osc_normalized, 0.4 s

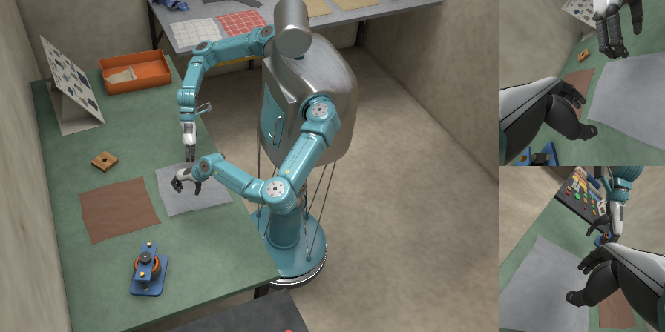R 429 -49 142, 0 0 -100, 31 95 0, 50, tips 15 14 124, 21 80 126, 4 79 125. L 484 121 131, 0 0 -100, -80 61 0, 50, tips 15 -14 125, 21 -79 125, 4 -79 126. Base. Camera 679 1272 1512, -24 -64 -73, -95 32 3

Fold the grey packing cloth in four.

[0.006, -0.116, -0.081, 0.006, -0.003, -0.404, -0.05, 0.000, 0.000, 0.000, 0.000, 0.000, 0.000, 0.000, 0.000, 0.000, -0.059, 0.012, -0.102, 0.000, 0.000, 0.217, -0.04, 0.000, 0.000, 0.000, 0.000, 0.000, 0.000, 0.000, 0.000, 0.000, 0.000, 0.000, 0.000]
